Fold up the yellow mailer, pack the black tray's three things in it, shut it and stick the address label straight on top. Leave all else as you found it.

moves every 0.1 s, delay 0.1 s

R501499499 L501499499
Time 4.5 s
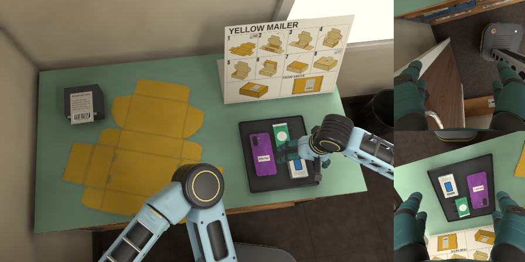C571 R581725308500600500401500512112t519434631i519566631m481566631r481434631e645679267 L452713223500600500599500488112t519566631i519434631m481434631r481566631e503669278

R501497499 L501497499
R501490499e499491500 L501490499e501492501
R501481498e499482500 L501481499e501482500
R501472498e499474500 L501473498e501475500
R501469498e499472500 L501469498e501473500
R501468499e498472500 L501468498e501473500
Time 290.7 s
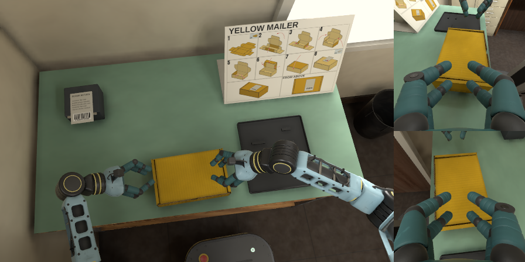C571 R520736300430572499496497600024t519480631i519520631m481520631r481480631e627706267 L466741296584550521525498403024t519520631i519480631m481480631r481520631e448709213

R517498512499503505500 L499490508498497508500
R522497515499504506500 L498487511498496510500
R522497515499504506500 L498487512499495511500
R520498514498503506500 L495489517500493513500
R517499512498503505500 L490492522502492517500
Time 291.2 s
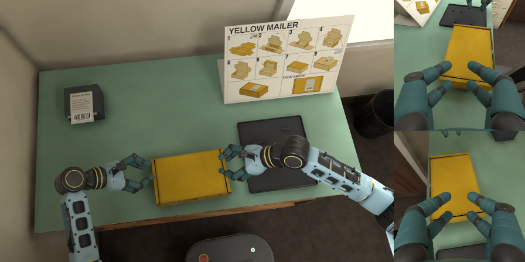C571 R527735305426567501500499600024t519480631i519520631m481520631r481480631e632705265 L465737300577560523530499405024t519520631i519480631m481480631r481520631e446708214

R511500508 L483496526506491519500
L478498526509491520500
L474498525512491520500
L471499523514492520500
L469500522515493519500
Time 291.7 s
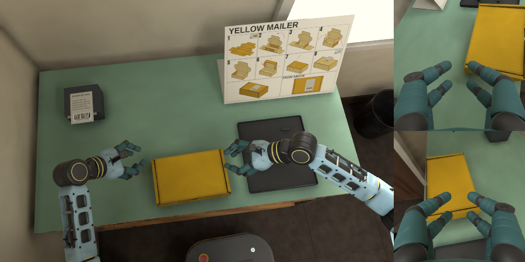C571 R530735308424564501502500600024t519480631i519520631m481520631r481480631e635704263 L455736312552575540540520410024t519520631i519480631m481480631r481520631e443705216

L469500520516493519500
L468500520516494519500
L468500519516494519500
L467501518517494518500
L467501518517494518500
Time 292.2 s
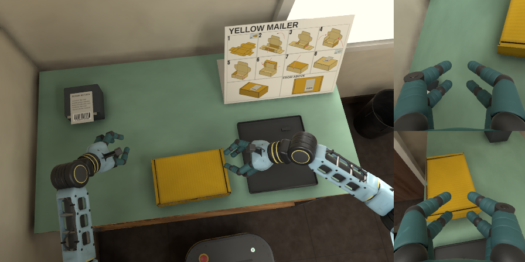C571 R530735308424565501502500600024t519480631i519520631m481520631r481480631e635704263 L442736321531575558538547420024t519520631i519480631m481480631r481520631e443705215

L467502517517495518500
L467502517517495518500
L467502517518495518500
L466503517518495518500
L465503517518495518500
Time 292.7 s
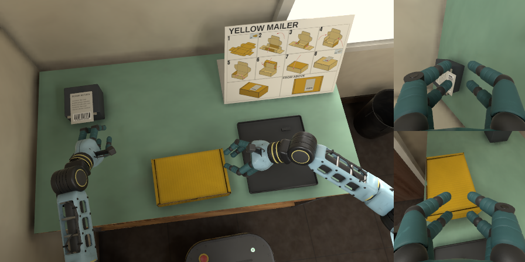C571 R530735308424565501502500600024t519480631i519520631m481520631r481480631e635704263 L428737329509563577528573437024t519520631i519480631m481480631r481520631e444707213

L464503517518495518500
L464504518518496518500
L465506518518496517500
L470513516515496514500
L476520513511497511500
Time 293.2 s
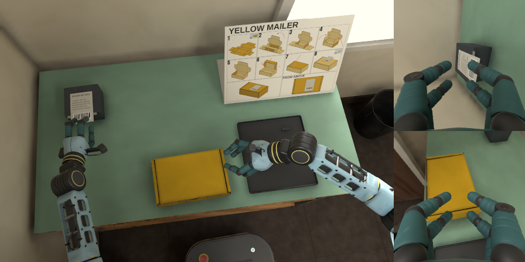C571 R530735308424565501502500600024t519480631i519520631m481520631r481480631e635704263 L412739339491540591509592461024t519520631i519480631m481480631r481520631e446708218

L486527508
L493528504
L498521500501498501500
L500512499
hold
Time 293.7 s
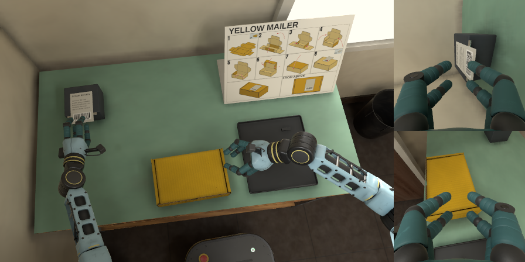C571 R530735308424565501502500600024t519480631i519520631m481520631r481480631e635704263 L408748341487534593505594466024t519520631i519480631m481480631r481520631e450709224

hold
hold
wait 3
R502499497 L501498498
R502498497
hold
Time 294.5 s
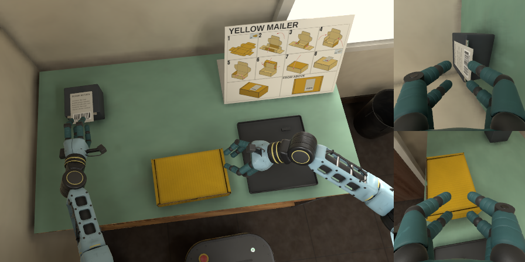C571 R530735308424565501502500600024t519480631i519520631m481520631r481480631e635704263 L408748341486534593505594466024t519520631i519480631m481480631r481520631e450709224

L501498499
hold
hold
R501500499 L501507499
L500515499
L500519502
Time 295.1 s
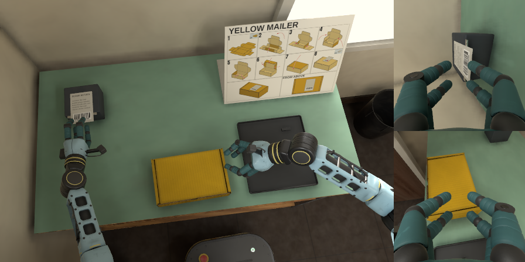C571 R531735307424565501502500600024t519480631i519520631m481520631r481480631e636704263 L408750341486534593505594466024t519520631i519480631m481480631r481520631e451710225

L500517505
L500512510
L500507513
L499503514
L500501513
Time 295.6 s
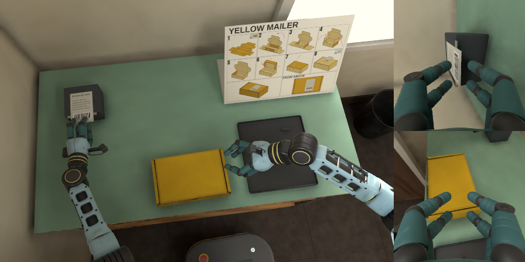C571 R531735308424565501502500600024t519480631i519520631m481520631r481480631e636704263 L407755344487534593505594467024t519520631i519480631m481480631r481520631e455709233

L500499509
hold
hold
hold
hold
Lt500495500i500505500m500505500r500495500
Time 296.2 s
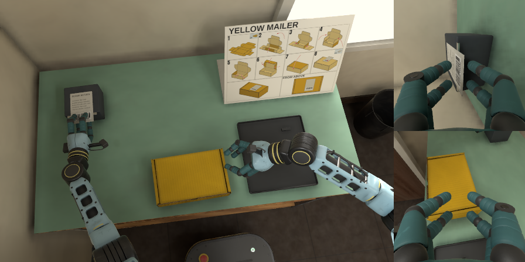C571 R531735307424565501502500600024t519480631i519520631m481520631r481480631e636704263 L407756347486534593505594466024t519520631i519480631m481480631r481520631e455706239

L501498498
Lt500495500i500505500m500505500
L501497498t500495500i500505500m500505500r500495500
L501497498t500495500i500505500m500505500r500495500
L501497498t500495500i500505500m500505500r500495500
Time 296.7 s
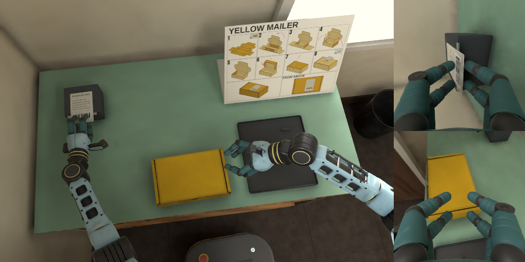C571 R531735308424565501502500600024t519480631i519520631m481520631r481480631e636704263 L407755347486534593505594466011t519514631i519486631m481486631r481514631e455706239

L501497498t500495500i500505500m500505500r500495500
L501497498t500495500i500505500m500505500r500495500
Lt500495500i500505500m500505500r500495500
Lt500496500i500505500m500505500r500495500
Lt500498499i500504498m500504498r500497499
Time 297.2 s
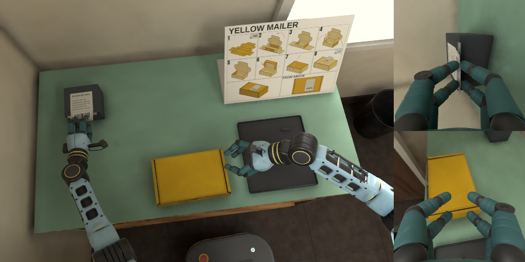C571 R531735307424564501502500600024t519480631i519520631m481520631r481480631e636704263 L407755347486534593505594466000t519507632i519492632m481492632r481507631e455706237

Lt500494497i500510495m500510495r500492496
L501499499t500490494i500515491m500515491r500486492
Li500515492m500515492r500485492
hold
hold
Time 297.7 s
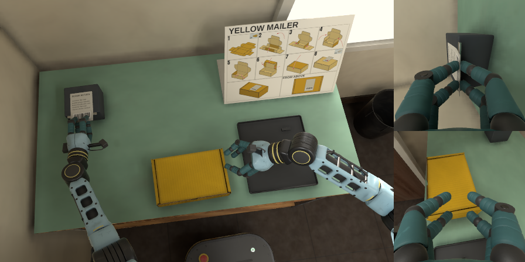C571 R531735308424565501502500600024t519480631i519520631m481520631r481480631e636704263 L407755347486534593505594466000t519506630i519494631m481494631r481506630e455706238

L499496493496500500500r500487493
L501493488493500499500
L503488482490500499500
L506484480489501498500e468490465
L507478482489501498500e469486469
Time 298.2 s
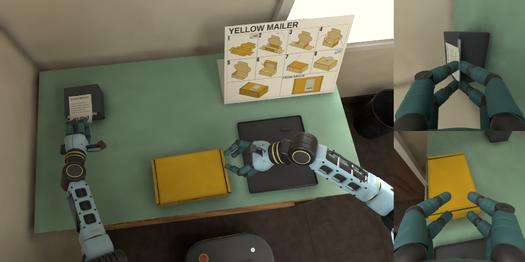C571 R531735307424564501502500600024t519480631i519520631m481520631r481480631e636704263 L407753344486541590506591459000t519505630i519494631m481494631r481505630e451707231

L506472484490501498500
L505464485492500499500
L507458485494500499500
L521462482
L539471479499501500500
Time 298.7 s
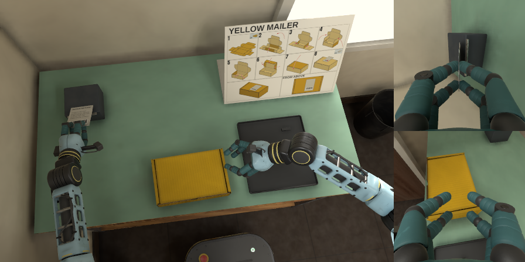C571 R531735308424564501502500600024t519480631i519520631m481520631r481480631e636704263 L410739336487553584508585448000t519505630i519494631m481494630r481505630e440702217

L555482479501502500500
L564488482502503500500
L567492485503503500500
R501499501 L568494487503503500500
R501500509500501500500 L569495488504502500500
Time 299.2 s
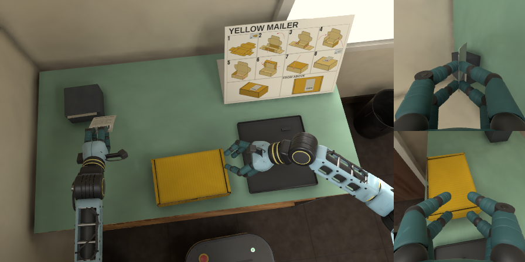C571 R531735307424565501502500600024t519480631i519520631m481520631r481480631e636704263 L432734330490551585506586449000t519505630i519494631m481494630r481505630e444707207

R500500519500502500500 L569496488504502500500
R500500528500503500500 L569496489504502500500
R499500533501503500500 L569497490504503500500
R499500535501504500500 L569498490504503500500t500493497i500515492m500515492
R499500536501504500500 L569498490505503501500
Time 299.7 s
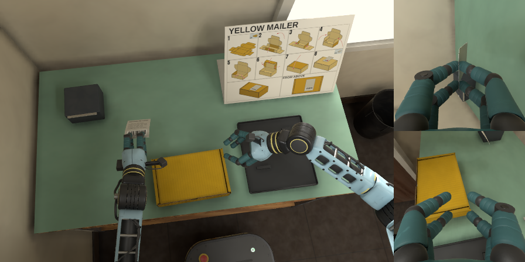C571 R530736319424564504505500600024t519480631i519520631m481520631r481480631e631704267 L464733325493547588504588454000t519505630i519494631m481494630r481505630e463718200

R499500536500504500500 L569498490506502501500
R499500535500504500500 L568499490506502500500
R499500535500504500500 L561498492505502500500
R499500535501504500500 L551499493504502500500
R499501532501504500500 L537499495503502500500
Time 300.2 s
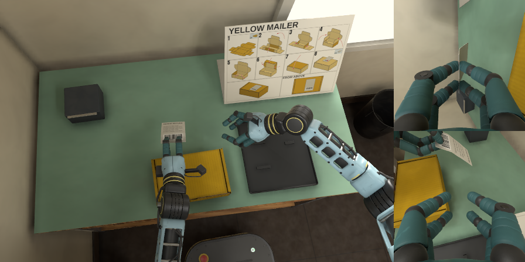C571 R530736334424564507510501600024t519480631i519520631m481520631r481480631e623702273 L490732321495540591502592460000t519505630i519494630m481494630r481505630e483722196

R499500527501504500500 L526499496
R499500517 L518500496502501500500
L515500497
hold
L505499498
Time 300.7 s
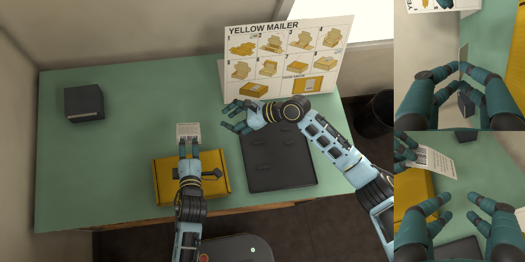C571 R529736341424564510513500599024t519480631i519520631m481520631r481480631e619701276 L498732320496538592502592462000t519505630i519494630m481494630r481505630e489722194

R500499499
hold
L500500499
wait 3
L499500499
hold
hold
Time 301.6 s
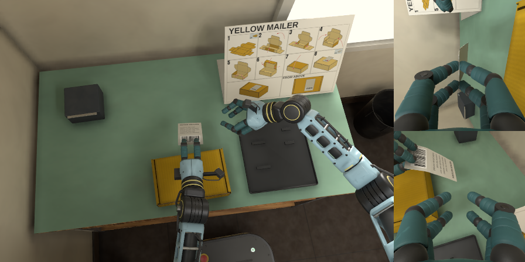C571 R529736341424564510513500599024t519480631i519520631m481520631r481480631e619701276 L499732320496538592502593462000t519505630i519494630m481494630r481505630e490722194

L500500499
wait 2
B496499503
B484497509
B468495518
B455493526
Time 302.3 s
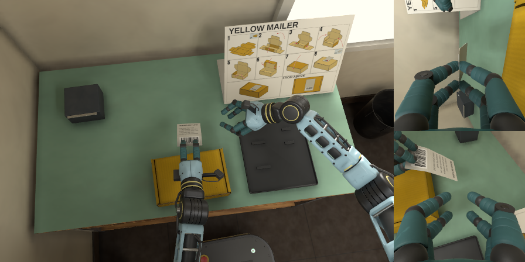C571 R528737340424564509512501599024t519480631i519520631m481520631r481480631e619701274 L498733318495538592502592462000t519505630i519494630m481494630r481505630e491722191

B450491529
B453491527
B463493521
B479497513
hold
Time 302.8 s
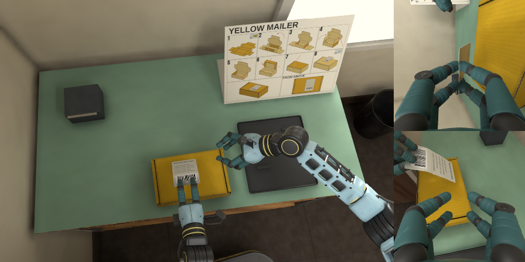C571 R525735312423564503503500600024t519480631i519520631m481520631r481480631e620700258 L497732288486537592506593463000t519505630i519494630m481494630r481505630e500722163

hold
hold
hold
hold
hold
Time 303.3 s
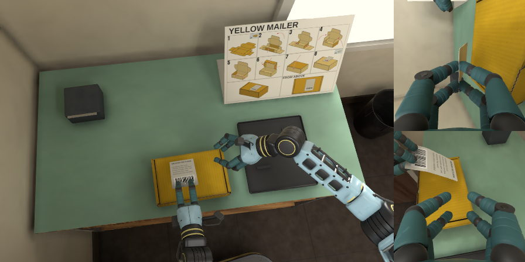C571 R523736312423564501502500600024t519480631i519520631m481520631r481480631e620701257 L495733288486538591506592462000t519505630i519494630m481494630r481505630e501722161

hold
hold
hold
hold
hold
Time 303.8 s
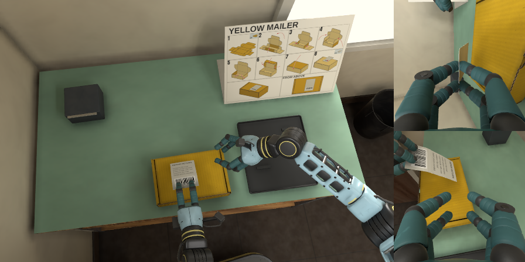C571 R523736312423564501502500600024t519480631i519520631m481520631r481480631e620701257 L496733288486538591506593462000t519505630i519494630m481494630r481505630e501722161

hold
hold
Le493501502
Le480501502
Le468500504
